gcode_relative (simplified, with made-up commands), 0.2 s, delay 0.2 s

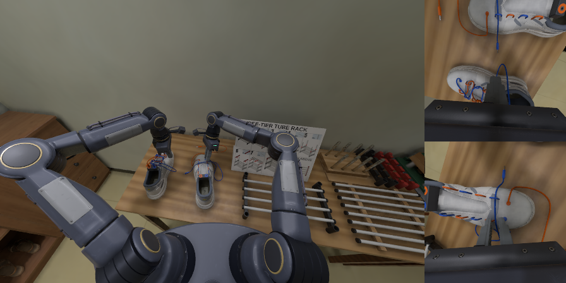R 494 28 900, -38 20 -90, 89 36 -30, 13. L 454 205 978, -3 -4 -100, -99 -13 4, 0. Base. Head 0 49. Camera 52 1 1538, 66 0 -75, 0 -100 0

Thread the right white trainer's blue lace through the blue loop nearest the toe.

T2 G91 G1 X-2.4 Y-13.8 Z-31.8 A4.3 B-0.2 C-1.1 S17.0
